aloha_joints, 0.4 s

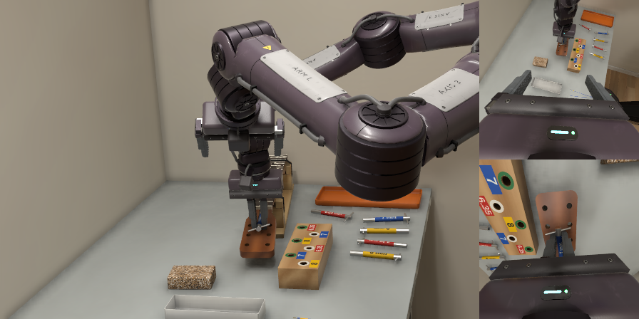R joints 84 4 -119 39 -69 9 -156, 626 -152 79, 5 -16 -99, 96 27 0, 11. L joints 62 67 -49 112 -64 14 -114, 517 160 344, 29 -67 -68, -93 -36 -4, 110. Torso joints 808. Camera -9 1330 711, 40 -87 -29, -92 -39 -7
[1.080, 1.165, -0.854, 1.946, -1.122, 0.250, -1.997, 1.00, 1.458, 0.067, -2.074, 0.681, -1.210, 0.160, -2.721, 0.10, 0.808]

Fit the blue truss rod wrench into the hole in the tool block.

[1.080, 1.166, -0.853, 1.948, -1.121, 0.251, -1.996, 1.00, 1.458, 0.063, -2.071, 0.684, -1.214, 0.164, -2.719, 0.07, 0.808]
